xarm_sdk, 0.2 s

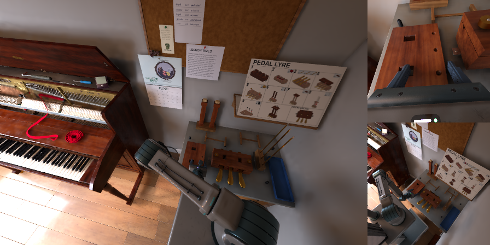R 396 180 28, 80 6 -60, 7 -100 -1, 84. Base. Camera -2 172 920, 62 18 -76, 28 -96 0
arm.set_servo_cartesian([395.8, 180.1, 28.5, -179.1, -53.4, 3.3])
arm.set_gripper_position(651)
base.move(0.0, 0.0, 0.0)

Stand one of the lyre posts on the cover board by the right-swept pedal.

arm.set_servo_cartesian([396.4, 179.9, 42.8, -179.1, -53.4, 3.3])
